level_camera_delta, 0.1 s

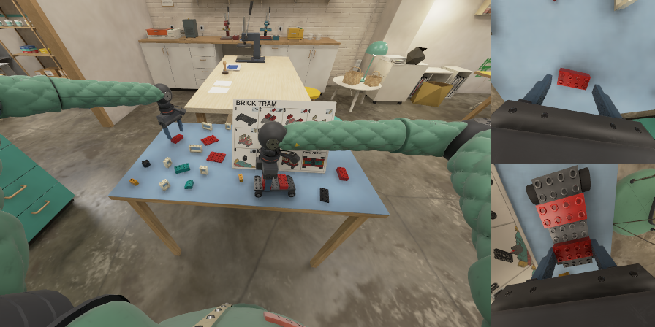R 82 491 419, 0 100 0, 1 0 -100, 63. L -380 493 757, 1 100 0, -46 0 -89, 78. Base. Head 6 43. Camera 539, 0 69 72, 100 0 0

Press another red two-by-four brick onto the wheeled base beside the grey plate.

R500501500500500500490 L499525501500500501500 B500500500
